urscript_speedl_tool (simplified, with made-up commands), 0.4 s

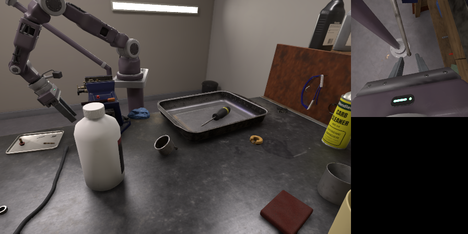R -428 395 739, 44 88 19, 40 0 -92, 38. Camera 1256, 2 46 89, 100 -3 0

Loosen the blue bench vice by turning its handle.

speedl(in_tool([0.010, 0.001, 0.091, 0.00, 0.01, 0.00]), a=5)
rq_move(255)
